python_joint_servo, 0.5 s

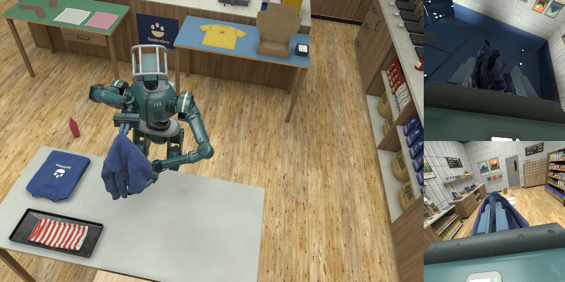R joints 131 -1 -93 58 -134 55 70, 628 75 1562, 98 17 6, 17 -99 -1, 7. L joints 75 36 -107 105 129 75 -59, 580 89 1134, 90 -20 38, 22 98 -1, 72. Torso joints 467. Base. Camera 1492 545 2618, -66 -7 -75, -18 98 7
right.servo_j([2.285, -0.013, -1.615, 1.008, -2.334, 0.961, 1.228])
right.gripper.move(0.007)
left.servo_j([1.316, 0.621, -1.874, 1.840, 2.254, 1.310, -1.022])
left.gripper.move(0.072)
torso.move(0.467)
base.move(0.000, 0.000, 0.000)

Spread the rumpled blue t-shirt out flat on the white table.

right.servo_j([2.286, -0.015, -1.614, 1.004, -2.335, 0.960, 1.227])
right.gripper.move(0.006)
left.servo_j([1.309, 0.393, -1.846, 1.427, 2.191, 1.216, -0.851])
torso.move(0.466)
